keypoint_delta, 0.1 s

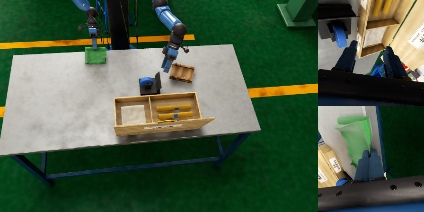R -322 1436 1215, 11 64 -76, -9 77 64, 4. L 128 1233 918, -28 78 -56, 14 -55 -82, 53. Base. Camera 2312, 7 88 48, 100 -8 0

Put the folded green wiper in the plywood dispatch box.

R500495498498508507499500502 L500500500 B500500500
